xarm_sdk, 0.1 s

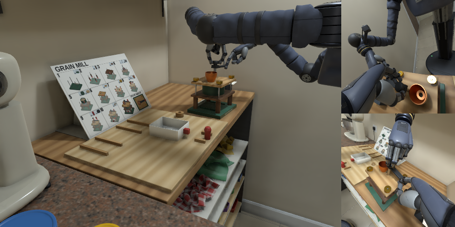R 530 -71 1094, -22 26 -94, 77 64 0, 0, tips 32 78 95, 29 110 121, 5 40 64, -10 37 59, -22 37 54. L 569 64 1137, 0 1 -100, 53 85 0, 26, tips 16 -27 124, 24 -66 125, 6 -69 125, -10 -43 56, -22 -42 51. Camera -155 956 1308, 71 -61 -35, -65 -76 -1
right.set_servo_cartesian([530.5, -71.1, 1093.8, 179.9, -20.0, 129.9])
right.set_gripper_position(0)
right.move_thumb(32.5, 78.4, 94.8)
right.move_index(29.0, 110.2, 121.4)
right.move_middle(5.3, 40.1, 63.7)
right.move_ring(-10.0, 37.2, 59.0)
right.move_little(-22.2, 37.2, 54.4)
left.set_servo_cartesian([569.2, 63.7, 1137.3, 179.7, -0.2, 148.1])
left.set_gripper_position(227)
left.move_thumb(16.4, -27.1, 123.9)
left.move_index(24.1, -66.4, 124.9)
left.move_middle(5.7, -69.1, 125.4)
left.move_ring(-9.8, -42.6, 56.4)
left.move_little(-21.8, -41.8, 51.2)

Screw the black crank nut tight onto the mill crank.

right.set_servo_cartesian([529.8, -69.9, 1094.2, 180.0, -19.9, 129.9])
right.move_thumb(33.3, 77.9, 94.5)
right.move_index(28.9, 109.5, 121.3)
right.move_middle(5.3, 39.8, 63.9)
right.move_ring(-10.1, 37.2, 58.9)
right.move_little(-22.0, 37.2, 54.2)
left.set_servo_cartesian([568.5, 65.6, 1137.7, 179.5, 0.2, 174.8])
left.set_gripper_position(221)
left.move_thumb(16.4, -28.2, 123.7)
left.move_index(24.1, -65.7, 124.8)
left.move_middle(5.7, -68.4, 125.2)
left.move_ring(-9.9, -42.7, 56.2)
left.move_little(-21.5, -41.9, 51.1)
